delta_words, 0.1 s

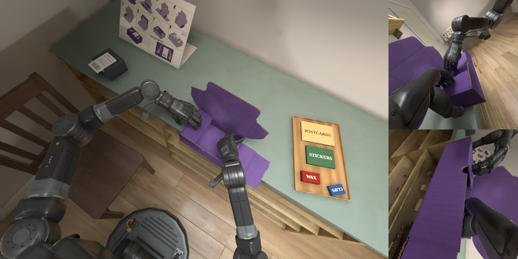R 202 776 266, 54 75 38, -55 -3 83, 0, tips 14 42 123, 22 55 125, 3 53 124, -12 66 121, -31 79 111. L 10 728 342, 30 95 -11, -88 32 35, 67, tips 15 -6 125, 21 -87 125, 4 -88 125, -12 -88 122, -27 -90 109. Base. Camera 1602, 5 91 40, 100 -5 0

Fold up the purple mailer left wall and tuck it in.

R left 2 down 9 near 1 tipnear 1 tipleft 1t506519491i499494498m502489493r500500500l500500500 L right 6 down 3 away 6 tipnear 1 cw 8 tipright 1t500499500i501501501m500500500r500500500l500500500 B500500500
